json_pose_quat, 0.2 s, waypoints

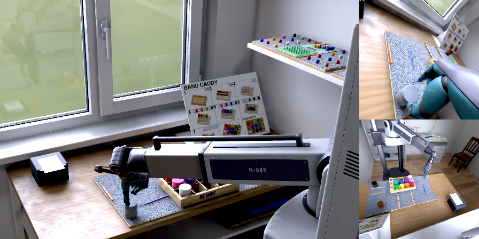R 681 158 89, -1 1 -100, 51 -86 -1, 32, tips 15 12 122, 15 82 123, 6 36 87, -8 31 78, -18 32 70. Base. Camera -386 1013 1000, 64 -65 -41, -70 -71 3
{"arm": {"position": [0.681, 0.158, 0.089], "rotation": [0.004, -0.965, -0.262, 0.003], "gripper": 0.032, "thumb": [0.015, 0.012, 0.122], "index": [0.015, 0.082, 0.123], "middle": [0.006, 0.036, 0.087], "ring": [-0.008, 0.031, 0.078], "little": [-0.018, 0.032, 0.070]}, "base": [0.000, 0.000, 0.000]}

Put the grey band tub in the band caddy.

{"arm": {"position": [0.681, 0.161, 0.078], "gripper": 0.031, "thumb": [0.015, 0.014, 0.122], "index": [0.015, 0.083, 0.123], "ring": [-0.009, 0.031, 0.077]}}
